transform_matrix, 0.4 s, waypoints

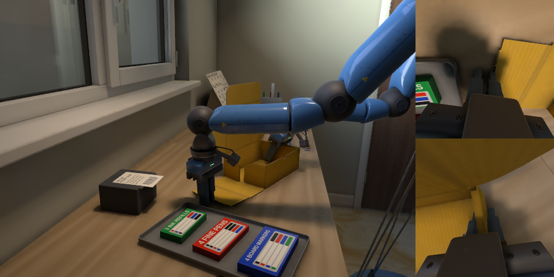R 540 -3 24, 44 -7 -90, -15 -99 0, 14. L 566 407 16, -1 -10 -99, -14 -98 10, 13. Base. Camera 140 1096 414, 51 -82 -27, -85 -53 1
right matrix: 0.886 -0.148 0.440 0.540 -0.132 -0.989 -0.067 -0.003 0.445 0.001 -0.895 0.024; gripper: 0.014
left matrix: 0.990 -0.142 -0.014 0.566 -0.143 -0.985 -0.100 0.407 0.000 0.101 -0.995 0.016; gripper: 0.013
base: 0.000 0.000 0.000

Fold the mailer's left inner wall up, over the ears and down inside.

right matrix: 0.873 -0.148 0.464 0.541 -0.132 -0.989 -0.067 -0.003 0.469 -0.002 -0.883 0.018; gripper: 0.010
left matrix: 0.988 -0.155 -0.025 0.564 -0.146 -0.850 -0.507 0.391 0.058 0.504 -0.862 0.043; gripper: 0.014
